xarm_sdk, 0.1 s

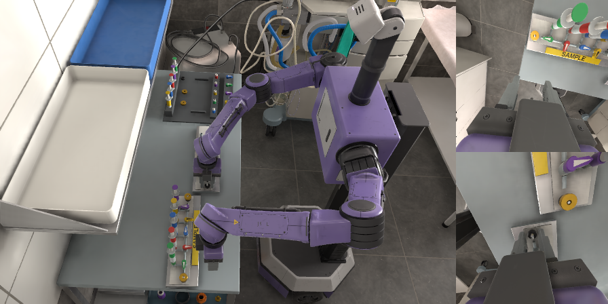R 528 105 40, 0 0 -100, 100 1 0, 27. L 500 440 163, 0 0 -100, 5 -100 0, 50. Camera 496 864 1159, -3 -63 -78, -100 0 4
right.set_servo_cartesian([528.3, 105.4, 40.1, 179.9, 0.0, 90.4])
right.set_gripper_position(241)
left.set_servo_cartesian([500.4, 440.1, 162.6, -179.9, -0.2, 2.8])
left.set_gripper_position(451)

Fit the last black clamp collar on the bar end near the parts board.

right.set_servo_cartesian([532.9, 80.3, 70.0, 179.6, -1.1, 86.9])
right.set_gripper_position(286)
left.set_servo_cartesian([500.3, 439.8, 162.7, -179.9, -0.3, 2.8])
